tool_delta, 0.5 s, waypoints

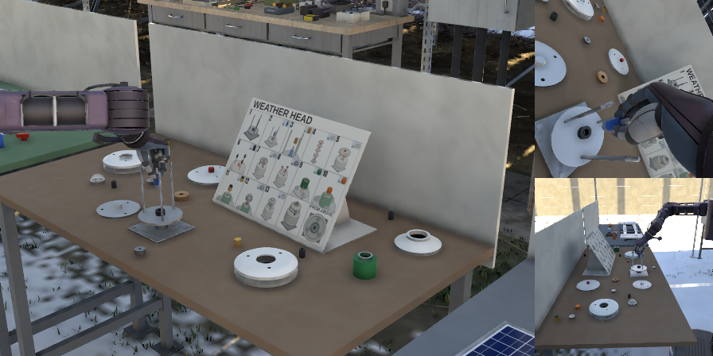R -276 643 1682, 21 98 -4, 36 -4 93, 9, tips 13 29 104, 20 51 105, 5 50 106, -8 36 47, -18 35 43. Base. Camera 791, 0 36 93, 100 1 0

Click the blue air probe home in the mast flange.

R510497547499501500491t501511496i499493498m500494497r500500500l500500500 B500500500
